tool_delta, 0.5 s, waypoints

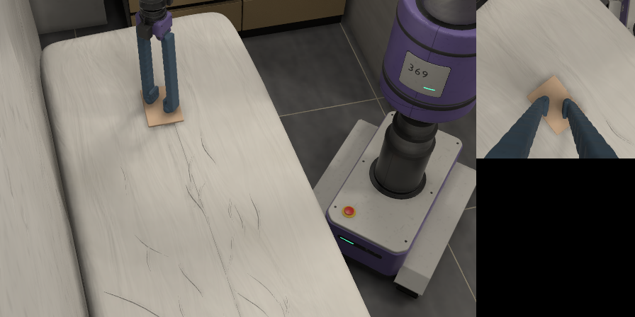R -187 1491 1328, -1 100 -1, 86 0 -51, 36. Camera 1517, 1 80 60, 100 -2 0

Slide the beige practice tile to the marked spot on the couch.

R557453503500502500499
